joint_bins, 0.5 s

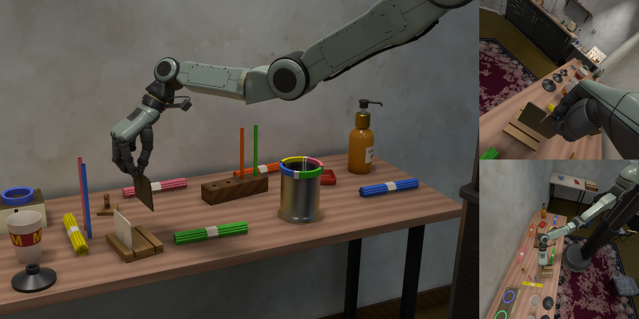R joints -23 49 41 33 -74 -66, 694 387 204, 0 0 -100, 10 100 0, 0, tips 20 46 148, 31 63 151, 8 63 149, -14 46 72. Torso joints 784. Camera -665 1116 814, 73 -58 -36, -62 -79 0

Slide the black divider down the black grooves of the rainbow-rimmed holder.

132 94 195 112 117 177 1 128 128 128 128 128 128 128 128 128 128 128 128 128
